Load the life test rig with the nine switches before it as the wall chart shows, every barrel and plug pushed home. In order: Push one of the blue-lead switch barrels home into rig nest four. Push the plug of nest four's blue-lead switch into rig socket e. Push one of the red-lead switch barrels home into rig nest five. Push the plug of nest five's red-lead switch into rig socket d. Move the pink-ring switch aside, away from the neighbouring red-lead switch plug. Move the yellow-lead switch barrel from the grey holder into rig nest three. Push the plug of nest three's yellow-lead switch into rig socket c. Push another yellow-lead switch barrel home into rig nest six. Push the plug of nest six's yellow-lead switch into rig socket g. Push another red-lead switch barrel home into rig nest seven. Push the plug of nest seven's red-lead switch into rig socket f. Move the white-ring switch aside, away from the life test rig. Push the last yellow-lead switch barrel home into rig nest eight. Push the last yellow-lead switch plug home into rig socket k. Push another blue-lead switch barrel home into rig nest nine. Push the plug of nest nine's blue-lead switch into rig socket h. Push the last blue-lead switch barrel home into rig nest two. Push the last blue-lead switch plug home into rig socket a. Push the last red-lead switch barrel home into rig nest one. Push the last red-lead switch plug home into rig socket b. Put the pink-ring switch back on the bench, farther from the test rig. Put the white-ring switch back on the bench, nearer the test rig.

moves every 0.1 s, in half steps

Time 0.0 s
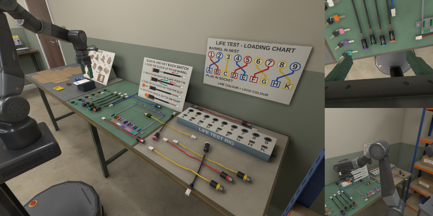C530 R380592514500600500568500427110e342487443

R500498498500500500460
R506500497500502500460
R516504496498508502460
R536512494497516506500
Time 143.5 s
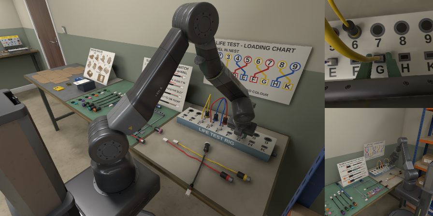C530 R595636411532585541576503435027e523509381

R477456474
R466440463
R458432460
R452436465498496502500
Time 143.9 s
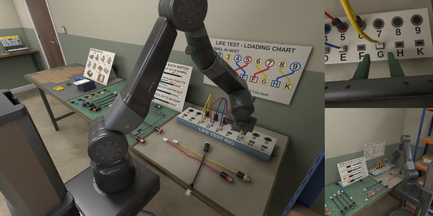C530 R588624404532585541576503435035e513500375

R438454483492484505500
R420472503487472509500
R400490521479462512500
R382504529473454513500
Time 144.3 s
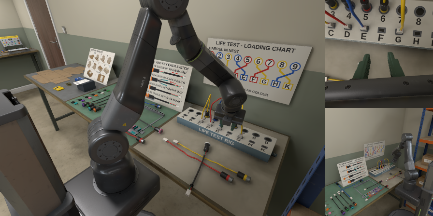C530 R569619405517592536589502454035e502494373

R373512534469450513500
R373512532467448512500
R372512530467450508500
R372512526466452506500
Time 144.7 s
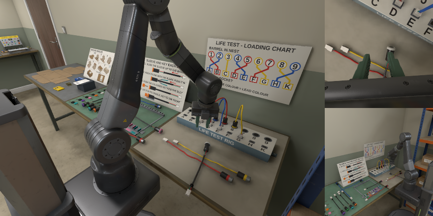C530 R542622412500599516599501489035e491491380

R372512524466452502500
R374510524466452498500
R374506522467454495500
R376504521467456493500
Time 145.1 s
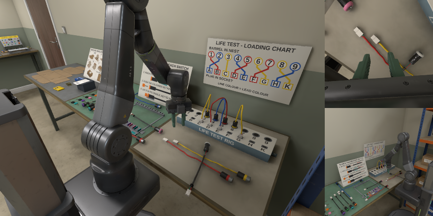C530 R515623416502599490597500524035e477489388

R377502519469456491500
R377500519473456489500
R377498519475458489500
R379498519476460486500
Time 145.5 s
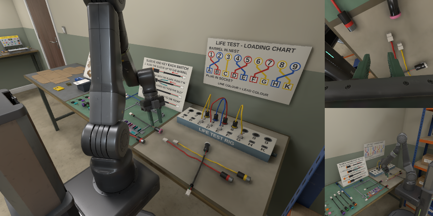C530 R489623421518594472584500554035e461489394

R381504519478460486500
R387512518480462486500
R411530514485470490500
R438544507491478493500
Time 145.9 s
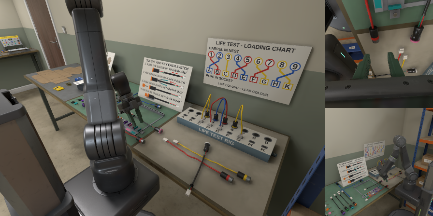C530 R468628424536587467567500574035e443493402

R468542503496488496500
R488532499
R498518498
hold
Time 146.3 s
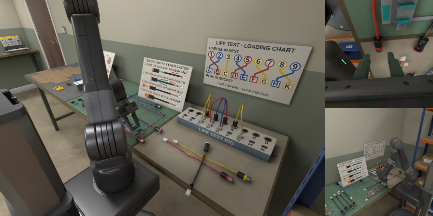C530 R465633424538586468565500576035e437498409

R502500498500500502500
hold
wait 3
R502500500
R504500500
